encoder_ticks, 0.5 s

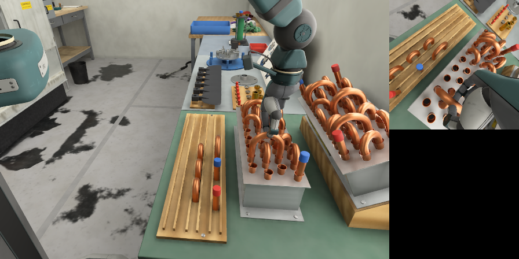R joints 23 58 78 43 -79, 562 -243 141, -34 -50 -80, 45 66 -60, 2, tips 18 34 105, 18 58 107, 6 44 63. Torso joints 847. Base. Camera 194 -584 468, 39 75 -53, 89 -46 -1
2307,2713,2940,2540,1152,2,18,34,105,18,58,107,6,44,63,847,0,0,2048

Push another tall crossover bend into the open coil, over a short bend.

2305,2724,2935,2535,1153,0,20,52,95,23,39,95,6,44,64,846,0,0,2048
